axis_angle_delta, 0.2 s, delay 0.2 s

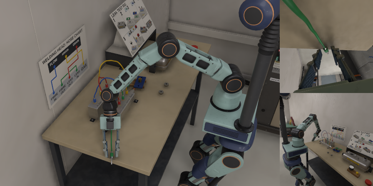R 467 400 30, -21 44 -87, -91 -42 0, 36. Base. Camera -39 1266 1204, 30 -72 -63, -92 -39 0

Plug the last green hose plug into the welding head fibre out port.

position: 0.0 0.0 -0.1; gripper: 0.1
base: 0.0 0.0 0.0
